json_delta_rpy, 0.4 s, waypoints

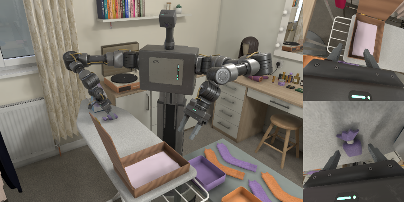R 240 -351 910, -31 26 -91, -65 -76 0, 85. L 620 209 1109, 44 -37 -82, -64 -76 0, 65. Base. Camera 1491 307 1680, -86 -25 -43, -28 96 0

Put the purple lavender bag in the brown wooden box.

{"right": {"position": {"x": -4.0, "y": 3.3, "z": -10.9}, "rotation": {"roll": 0.0, "pitch": -0.1, "yaw": 0.0}}, "left": {"position": {"x": -0.4, "y": 0.2, "z": -0.4}}}
